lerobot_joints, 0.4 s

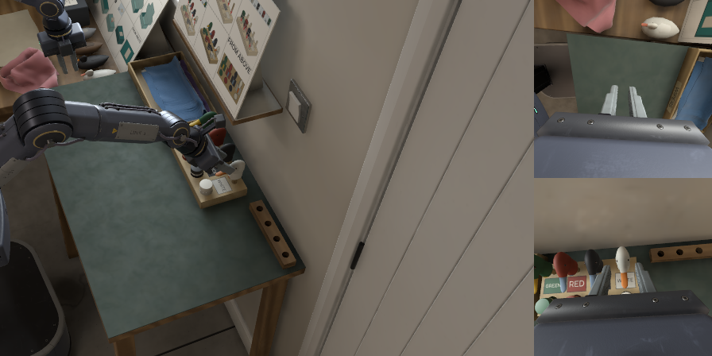R joints 0 38 -8 82 -34 20 22, 680 -295 117, 64 -7 -76, -10 -99 0, 41. L joints -6 22 6 102 -27 58 -70, 458 180 131, 9 -1 -100, 99 -9 9, 18. Torso joints 446. Base. Camera 93 -1202 1362, 40 50 -76, 85 -52 11
{"right_j1.pos": -0.2, "right_j2.pos": 37.7, "right_j3.pos": -8.1, "right_j4.pos": 82.3, "right_j5.pos": -33.7, "right_j6.pos": 20.1, "right_j7.pos": 21.8, "right_grip.pos": 37, "left_j1.pos": -6.1, "left_j2.pos": 21.5, "left_j3.pos": 5.9, "left_j4.pos": 102.3, "left_j5.pos": -26.7, "left_j6.pos": 57.9, "left_j7.pos": -70.0, "left_grip.pos": 16, "t1.pos": 445.7, "forward.pos": 0.0, "left.pos": 0.0, "turn_left.pos": 0.0}

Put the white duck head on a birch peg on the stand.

{"right_j1.pos": -1.3, "right_j2.pos": 33.9, "right_j3.pos": -8.6, "right_j4.pos": 86.2, "right_j5.pos": -33.8, "right_j6.pos": 21.5, "right_j7.pos": 22.0, "right_grip.pos": 50, "left_j1.pos": -6.1, "left_j2.pos": 21.5, "left_j3.pos": 5.9, "left_j4.pos": 102.3, "left_j5.pos": -26.6, "left_j6.pos": 58.0, "left_j7.pos": -70.1, "left_grip.pos": 34, "t1.pos": 445.8, "forward.pos": 0.0, "left.pos": 0.1, "turn_left.pos": 0.0}
